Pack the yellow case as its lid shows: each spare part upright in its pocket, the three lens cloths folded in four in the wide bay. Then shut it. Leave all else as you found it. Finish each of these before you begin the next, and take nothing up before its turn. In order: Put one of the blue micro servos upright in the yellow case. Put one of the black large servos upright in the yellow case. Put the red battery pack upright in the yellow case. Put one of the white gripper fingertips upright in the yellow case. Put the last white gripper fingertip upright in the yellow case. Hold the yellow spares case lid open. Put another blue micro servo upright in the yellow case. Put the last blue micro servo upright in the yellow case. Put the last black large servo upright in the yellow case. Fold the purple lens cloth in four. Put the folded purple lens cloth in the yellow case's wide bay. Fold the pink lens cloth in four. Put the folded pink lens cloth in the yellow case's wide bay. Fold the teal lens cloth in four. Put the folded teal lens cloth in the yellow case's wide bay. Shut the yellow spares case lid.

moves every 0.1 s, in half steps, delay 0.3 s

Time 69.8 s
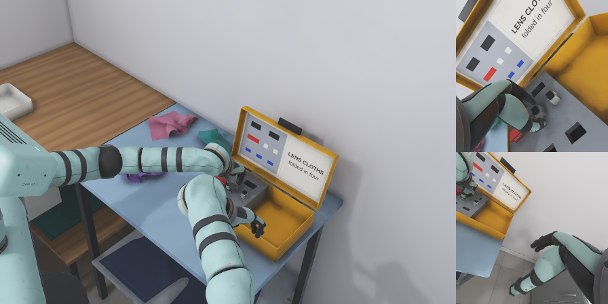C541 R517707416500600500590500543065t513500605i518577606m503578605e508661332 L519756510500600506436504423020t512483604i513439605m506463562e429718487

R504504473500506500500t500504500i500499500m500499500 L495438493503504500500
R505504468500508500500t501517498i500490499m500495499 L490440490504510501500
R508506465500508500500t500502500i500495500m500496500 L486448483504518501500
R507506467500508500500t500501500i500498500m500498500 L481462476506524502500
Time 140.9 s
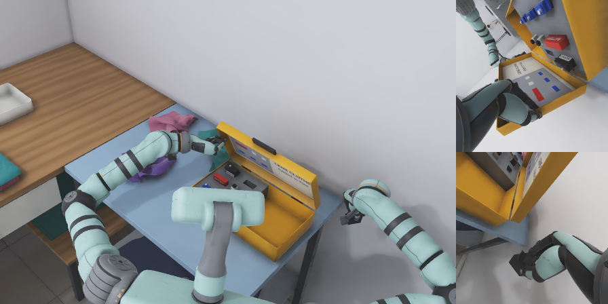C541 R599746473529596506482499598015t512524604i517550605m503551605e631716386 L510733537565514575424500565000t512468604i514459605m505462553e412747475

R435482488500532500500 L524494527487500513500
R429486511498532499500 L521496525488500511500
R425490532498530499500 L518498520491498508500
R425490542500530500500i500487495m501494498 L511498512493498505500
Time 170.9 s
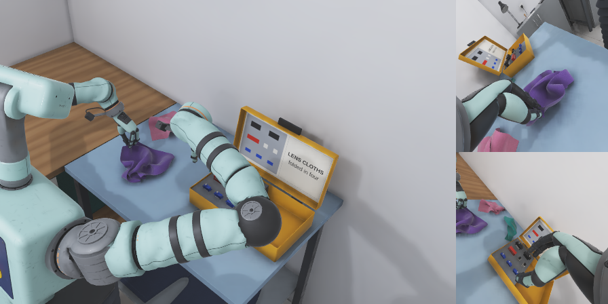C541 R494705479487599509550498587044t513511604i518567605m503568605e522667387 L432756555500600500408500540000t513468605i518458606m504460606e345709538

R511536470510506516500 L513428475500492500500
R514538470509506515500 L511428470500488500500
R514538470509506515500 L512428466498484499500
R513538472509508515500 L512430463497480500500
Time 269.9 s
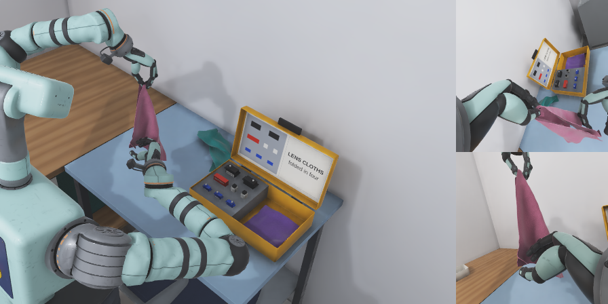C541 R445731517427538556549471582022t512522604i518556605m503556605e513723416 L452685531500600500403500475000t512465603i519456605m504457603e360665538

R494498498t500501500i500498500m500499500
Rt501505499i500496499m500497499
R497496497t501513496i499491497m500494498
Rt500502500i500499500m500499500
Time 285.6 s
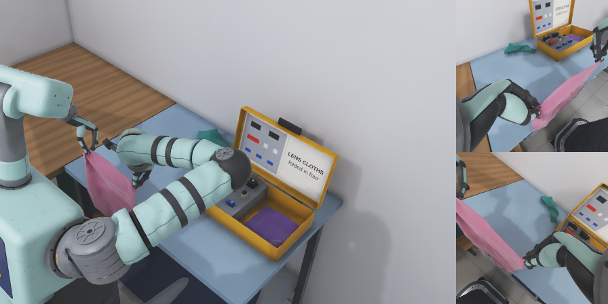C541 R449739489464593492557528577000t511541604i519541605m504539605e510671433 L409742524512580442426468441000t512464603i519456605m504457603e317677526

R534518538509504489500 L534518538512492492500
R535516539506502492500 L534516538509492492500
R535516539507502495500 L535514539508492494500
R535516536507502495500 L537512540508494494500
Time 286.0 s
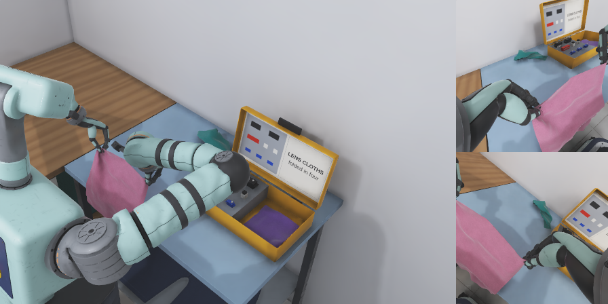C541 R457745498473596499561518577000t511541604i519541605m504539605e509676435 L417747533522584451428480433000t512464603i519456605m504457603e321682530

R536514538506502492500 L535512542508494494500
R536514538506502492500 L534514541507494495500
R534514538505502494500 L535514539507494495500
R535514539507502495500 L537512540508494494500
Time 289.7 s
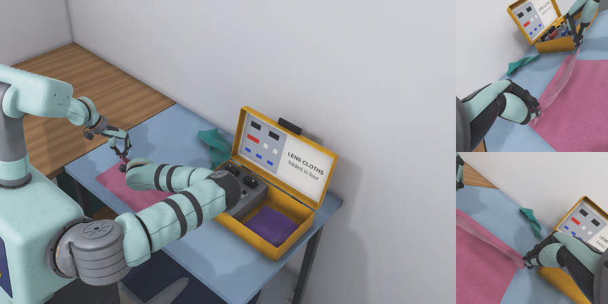C541 R465761508496597523566485573000t511541604i519541605m504539605e506694440 L425763543509598481408501461000t511464603i515455605m503457604e331693535

R479508475501500498500 L483506476510516503500
R481506476503500497500e497530497 L483506476510518503500
R481508476e499544492 L485504475512518502500
R482506478503500500500e499542492 L487504479510516503500
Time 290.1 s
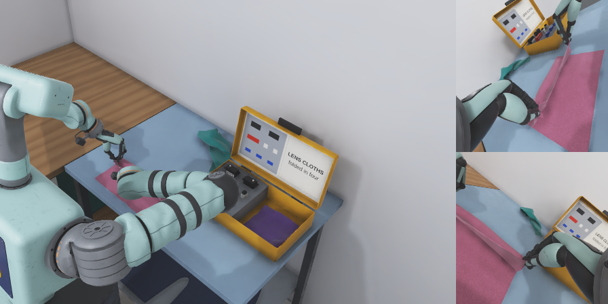C541 R460763503498597525567483573000t511541604i519541605m504539605e505697441 L421764538504599488404501473000t511464603i514455605m503457603e329693535

R485504480503500500500e498534493 L487502481507512504500
R488504483501500498500e496530492 L490502484506510502500
R489504485e496528492 L493502486506510502500
R492502488501500498500e498526493 L493500489504508501500
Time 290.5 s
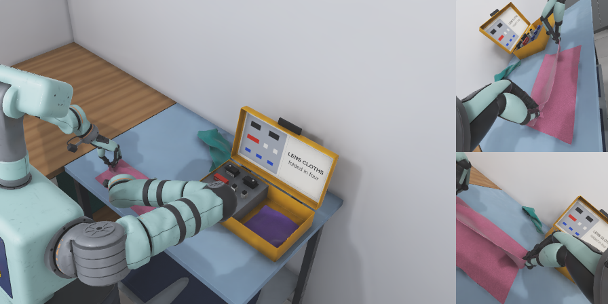C541 R456765498499596526566481572000t511541604i519541605m504539605e505706439 L418766534501600496401501486000t511464603i515455605m503457603e327692534

R496500492e498524493 L495498491503504500500
R498498496 L499498494503502500500
hold
hold
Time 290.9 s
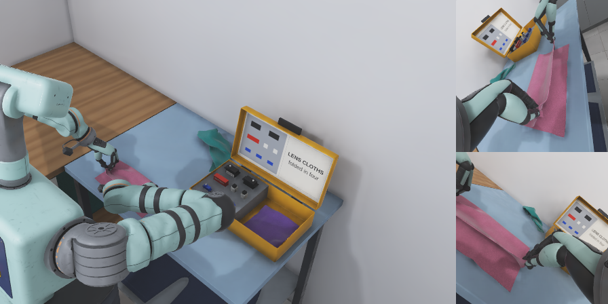C541 R454766496501596527566480572000t511541604i519541605m504539605e504712437 L416767532501600500400501492000t511464603i515455605m503457603e326692533

hold
R498500493e499508494 L497498495
R495502491499496502500e502516488 L495500493
R493506489497492503500e503516487 L494504492
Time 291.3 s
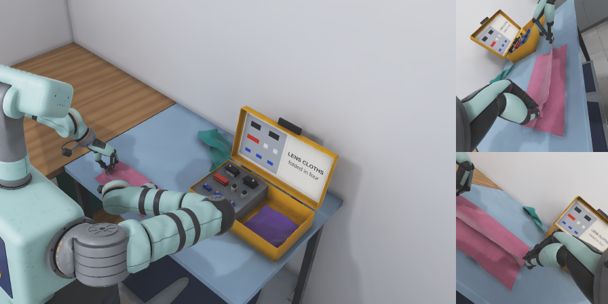C541 R454766496501596527566479572000t511541604i519541605m504539605e504712437 L416767532501600500400501492000t511464603i515455605m503457603e326692533

R492508488497492503500e505516488 L494506492
R490508490497490503500e505508491 L492506494
R490508490497490503500 L491506492
R492508488496490502500 L490506490499500502500
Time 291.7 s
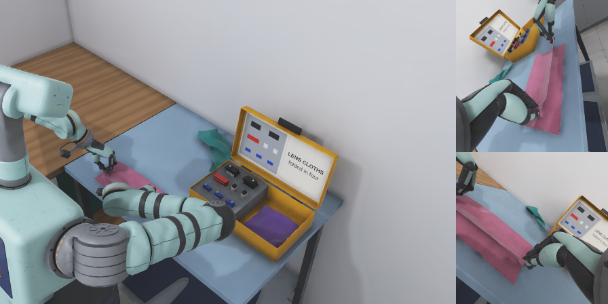C541 R453768494498597525563482575000t511541604i519541605m504539605e505716434 L415769531501600500400501492000t511464603i515455605m503457603e325693533

R490510487496490502500 L492506491
R493506489497492503500 L494504492
R496504492 L495502493
R498500493499498502500
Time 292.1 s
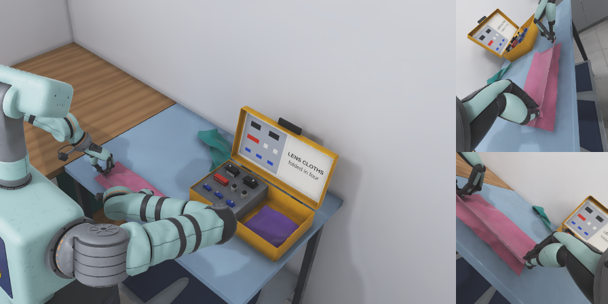C541 R450771492495597522557485581000t511541604i519541605m504539605e506716433 L413771530500600500400500492000t511464603i515455605m503457603e324694532

R498498496
hold
hold
Lt504485493
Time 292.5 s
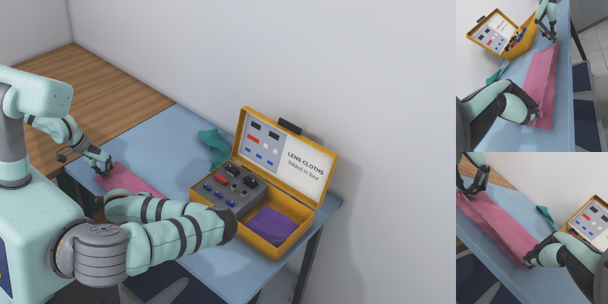C541 R450772491493598521556487582000t511541604i519541605m504539605e506716433 L412771529500600500400500492000t511464603i515455605m503457603e324694532

Rt503511495i498492496m500499498 Lt503491496i502508496m500499500
Rt502494500i500504500m500511501 Lt502504500i502497499m500492501
Rt502484500i499514500m500516500 Lt502513502i502489500m500488502
Rt501479501i499515500m500512501 Lt501515502i502489500m500488501
Rt501479500i498514499m500510500 Li501491501m500493501
Rt500490500i499506500 Lt500505500i501497500
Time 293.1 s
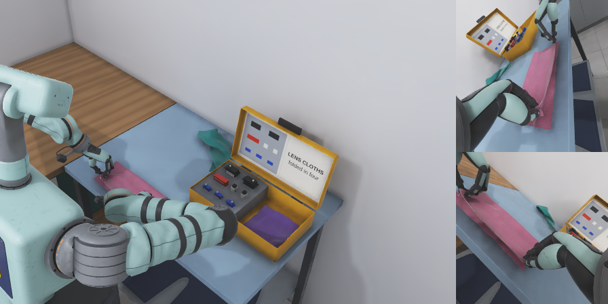C541 R450772491493598521556487582000t512538603i519546605m503547605e506716433 L412771529500600500400500492005t512468603i517451605m503450604e324694532

Rt500498500i500501500 Lt500501500i500499500
Ri500498500m500501500
hold
Ri500499500
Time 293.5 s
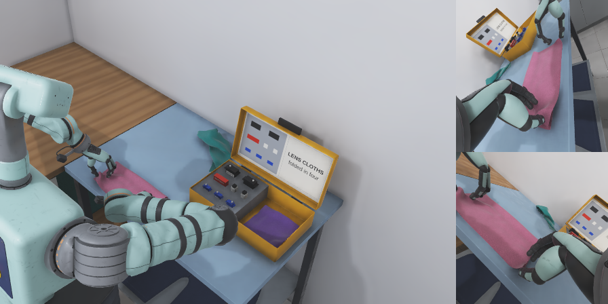C541 R450772491493598521556487582024t513521604i518558605m503557605e506716433 L412771529500600500400500492023t513478604i518443605m503443605e324694532

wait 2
R500488497500498500500t500494500i500506500m500506500 L500494497t500503500i500497500m500497500
R501480496499494502500t500492500i500509500m500509500 L500492497
R499470494496492502500 L500488497t500503500
R499464494496490502500t500496500e512462502 L500484497
R498466499496486502500i500501500m500501500 L500482497
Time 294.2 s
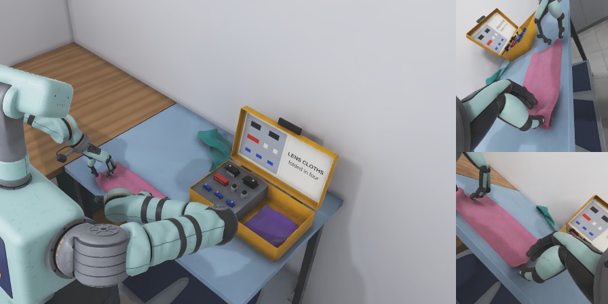C541 R450770491492598521555487583028t513519604i518560605m503560605e507714432 L412771529500600500400500492025t512479604i518442605m503441605e324693532

R496470505494480501500 L498480499
R493478512496476499500 L498478499
R493484518497472497500 L499476502
R493486518497470497500 L499476504500498500500
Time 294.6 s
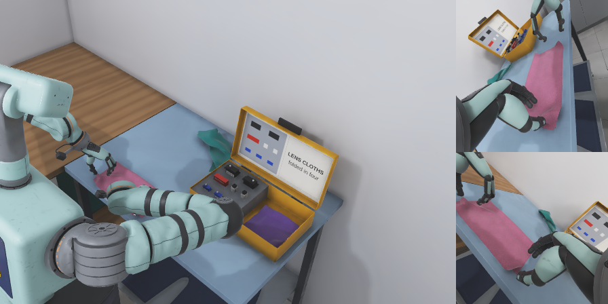C541 R449764491489598516546490588039t513514604i518565605m503566605e510706433 L412768529500600500400500492028t512481604i518440605m503440605e323691532

R493486518497470497500 L498476506
R493486518497472497500 L497480510498498499500
R492488519496472499500 L496482515
R492488519496470499500 L497482516497500500500
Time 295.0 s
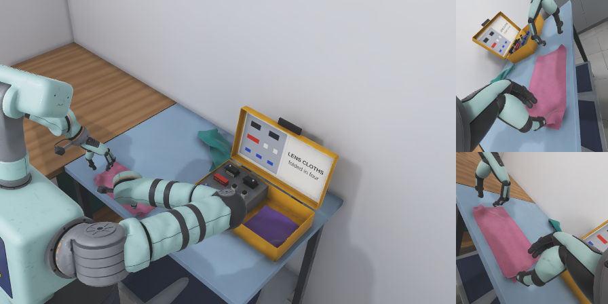C541 R447761496489599510523493597040t513513604i518565605m503566605e510701433 L412763531500600500400500491029t512481604i518440605m503440605e322687531

R493486518497470497500 L497484516497498500500
R493486518497470497500e491468514 L496484517
R492488519497470497500 L496482517497498500500
R490488518497472497500 L494482516
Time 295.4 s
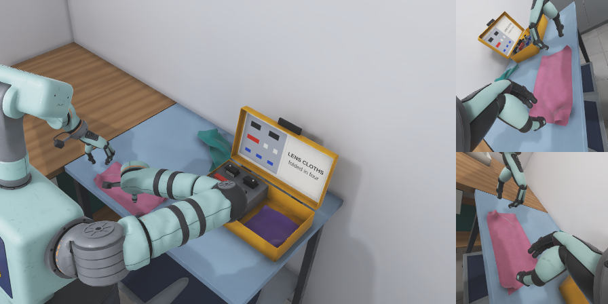C541 R446759500489599505504496600040t513513604i518565605m503566605e510695435 L411760534500600498400500491029t512481604i518440605m503440605e321685530

R492488516497472497500 L496484517498498499500
R492492519500470497500 L497484516498498499500
R488496521501470496500 L496484517497498500500
R488500521501472496500 L498484519
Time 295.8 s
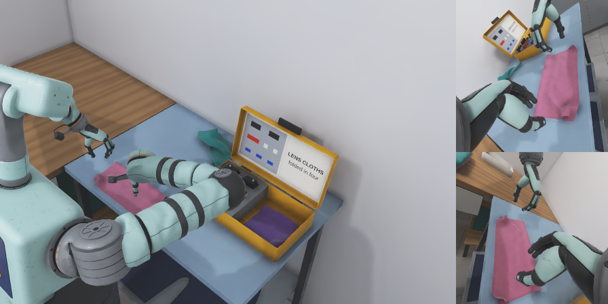C541 R444757505491600499479499598040t513513604i518565605m503566605e508689438 L410757539501600496401500489029t512481604i518440605m503440605e320682530

R488504521503472497500 L498484519498498499500
R488504521503470497500 L496486517498496499500
R488502521503470497500 L496486517
R488502521504470498500 L498486519499498502500
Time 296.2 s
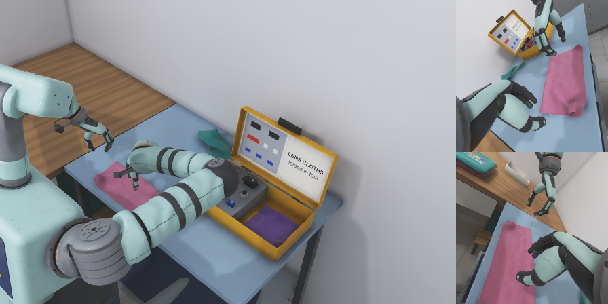C541 R441757509494600498460500592040t513513604i518565605m503566605e504686443 L409754543501600494401500488029t512481604i518440605m503440605e320681529

R488502521504472495500 L498488519497496500500
R488502518503474497500 L499488517
R490502515503476497500 L496488515500498500500
R493500512503480497500 L497490510500498500500
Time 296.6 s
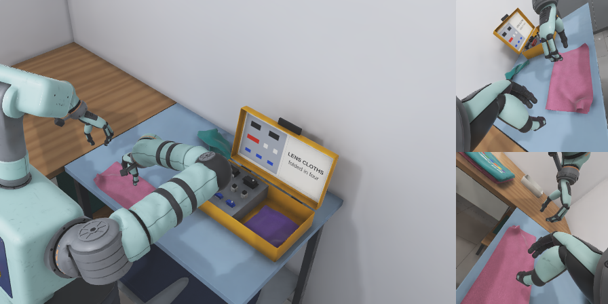C541 R439758515497600499440499580040t513513604i518565605m503566605e499687447 L409752548501600493401500486029t512481604i518440605m503440605e320681529

R495500509501484498500 L498490509
R495500506503488500500 L501492506
R496500505503492500500 L500494503
hold
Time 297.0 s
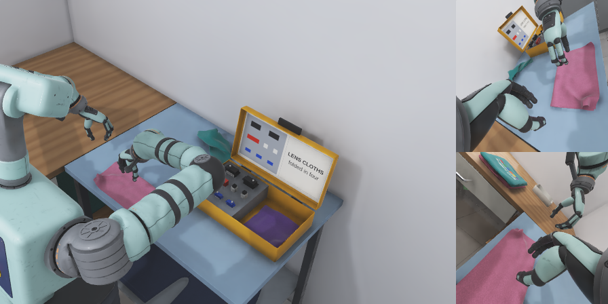C541 R437759519499600499427500569040t513513604i518565605m503566605e497692449 L408750551501600492401500484029t512481604i518440605m503440605e320680529

R500496497
hold
hold
R500506497
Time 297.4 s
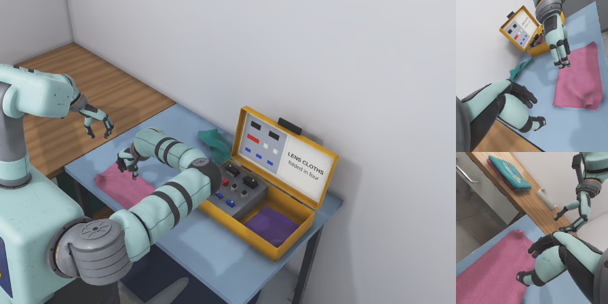C541 R436760520499600500424499565040t513513604i518565605m503566605e496694449 L408750552501600492401500484029t512481604i518440605m503440605e320680529

R498516496
R498528496501498498500
R498536496
R498538496e488524505
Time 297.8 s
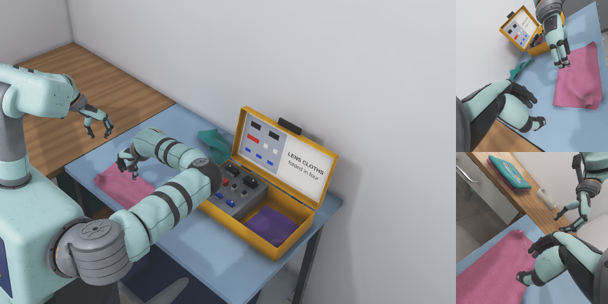C541 R436762520499600500424499565040t513513604i518565605m503566605e496695449 L408750552501600492401500484029t512481604i518440605m503440605e320680529

R498538496
R498530496498500499500
R498520496
R500508497
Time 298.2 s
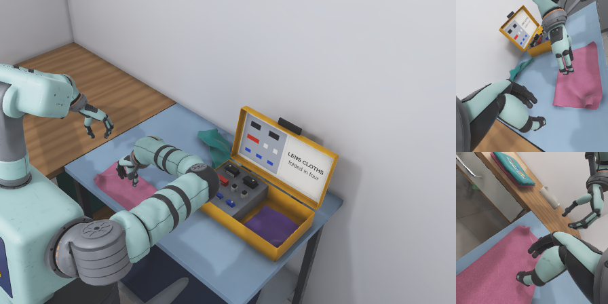C541 R436769520500600500423500564040t513513604i518565605m503566605e494701450 L408750552501600492401500484029t512481604i518440605m503440605e320680529

R500500497
hold
hold
hold
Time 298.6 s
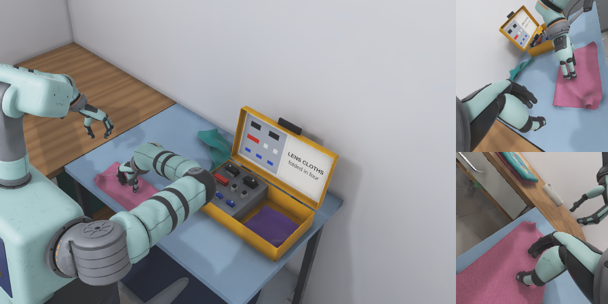C541 R435774520500600499423501564040t513513604i518565605m503566605e493703450 L408750552501600492401500484029t512481604i518440605m503440605e320680529

R500498497
R500500497
hold
R500498497
R500500497
hold
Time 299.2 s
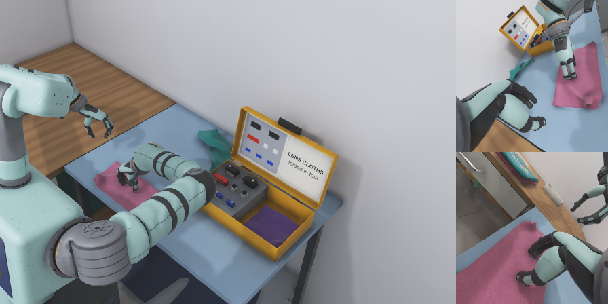C541 R435774520500600499423501564040t513513604i518565605m503566605e492703450 L408750552501600492401500484029t512481604i518440605m503440605e320680529

hold
R501500496t500503500i500497500m500498500
Rt500509500i500492500m500492500
Rt500512500i500488500m500488500
R500500497501498498500t500509500i500491500m500491500
R500502497t501504499i500498499m500500499
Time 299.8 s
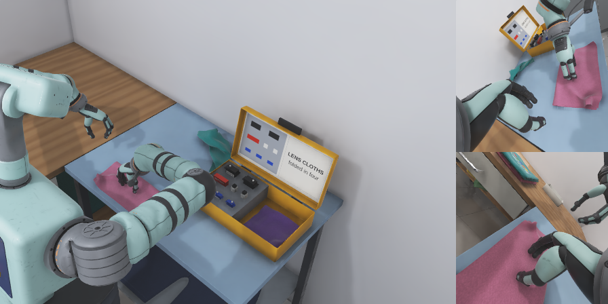C541 R435775520500600500423500564037t513515604i518564605m503564605e493704450 L408750552501600492401500484029t512481604i518440605m503440605e320680529

R500502497500500500500t501508498i500495499m500499499
Rt501509498i500495499m500498500
Rm500497500
hold
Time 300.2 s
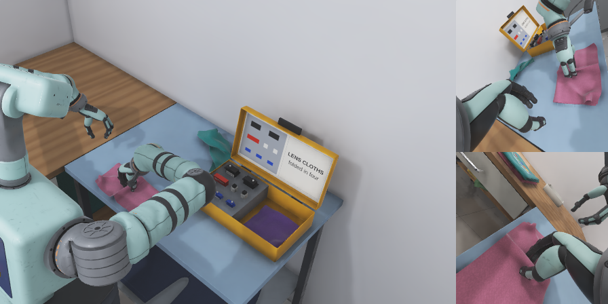C541 R435775520501600500423501564019t513524604i518555605m503556604e492704450 L408750552501600492401500484029t512481604i518440605m503440605e320680529

Rt500503499i500497499m500498500
hold
hold
Rm500499500
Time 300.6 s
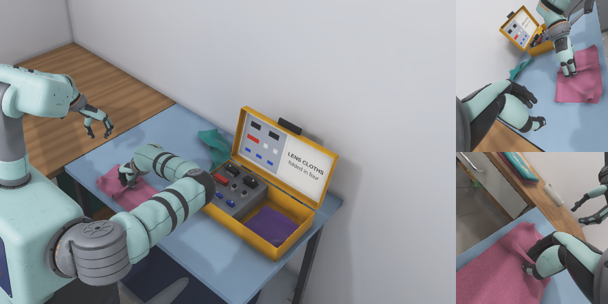C541 R435775520500600500423500564008t514532603i518551604m503553604e492704450 L408750552501600492401500484029t512481604i518440605m503440605e320680529

Rt500509497i500494498m500497499
Rt501516493i499489496m500495498
Rt502516493i499489496m500495498
R501500496t502514494i499490497m500495499
hold
Rt502515493i500489496m501495498
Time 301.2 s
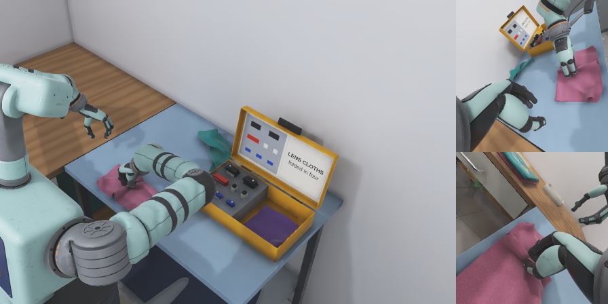C541 R435775520500600500423500564001t513535601i517548603m503550603e492704450 L408750552501600492401500484029t512481604i518440605m503440605e320680529

Rt502516493i500488496m501494498
hold
Rt502517493i500488495
Rt502518492i500488495m500494498
hold
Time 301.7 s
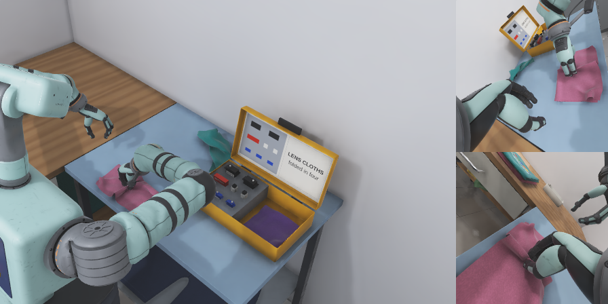C541 R435775520500600500423500564000t513534603i517547604m504548604e493704450 L408750552501600492401500484029t512481604i518440605m503440605e320680529

Ri499487495
R500494497m500493497
R500490497
R500482497t502519491i500487494
R501470496 L500496497
R501460496
R500454497
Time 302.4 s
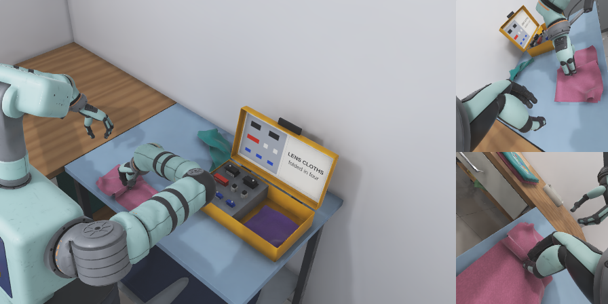C541 R435774520500600500423500564000t513534603i516547605m504546604e493702450 L408750552501600492401500484029t512481604i518440605m503440605e320680529

R500448497
R500446497
R501446498
R500446497
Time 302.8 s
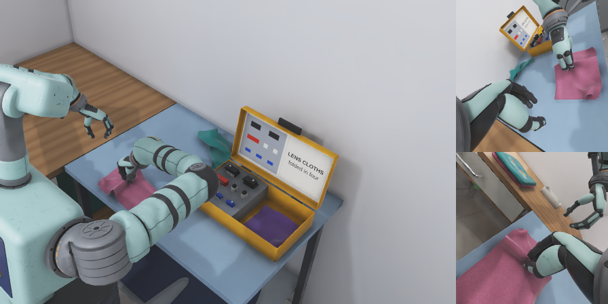C541 R435764519501600500423500564000t513534603i516547604m504546604e495696450 L408750552501600492401500484029t512481604i518440605m503440605e320680529

R500446497
R500448497e501468498
R500452497e501470498
R500456497e501478498
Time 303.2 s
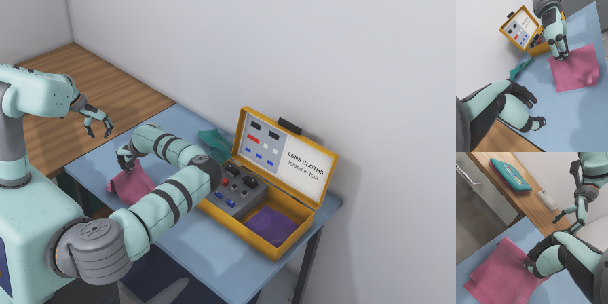C541 R435752520501600500423500564000t513534603i516547604m504546604e496689449 L408750552501600492401500484029t512481604i518440605m503440605e320680529

R500466497e501486498
R501474498e498488499
R501484496
R501492496
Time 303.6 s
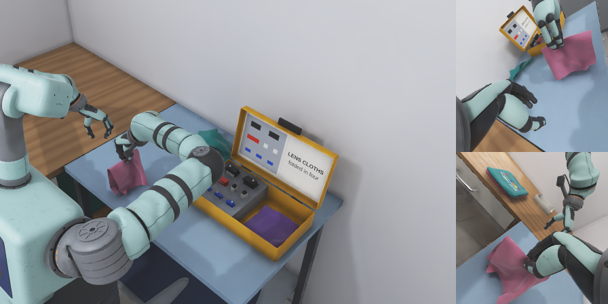C541 R435744520501600500423500564000t513534603i516547604m504546604e497683449 L408750552501600492401500484029t512481604i518440605m503440605e320680529

hold
R500496497
hold
hold
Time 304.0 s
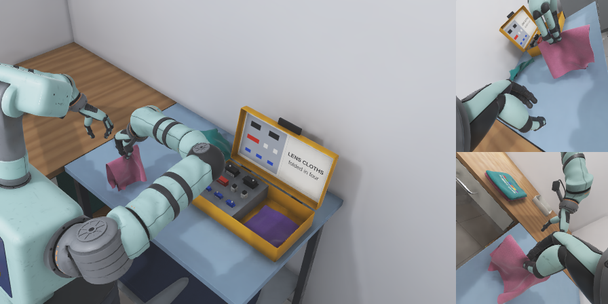C541 R436742520501600500423500564000t513534603i516547604m504546604e497682449 L408750552501600492401500484029t512481604i518440605m503440605e320680529

hold
hold
hold
hold
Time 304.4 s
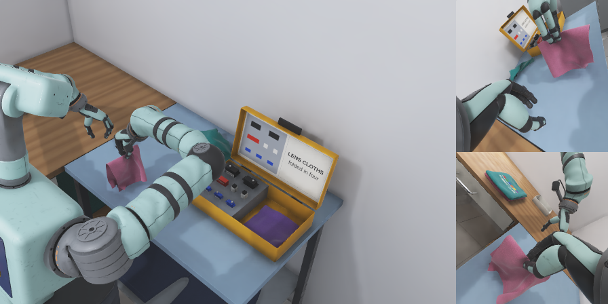C541 R435741520501600500423501564000t513534603i516547604m504546604e497682449 L408750552501600492401500484029t512481604i518440605m503440605e320680529

hold
hold
hold
hold
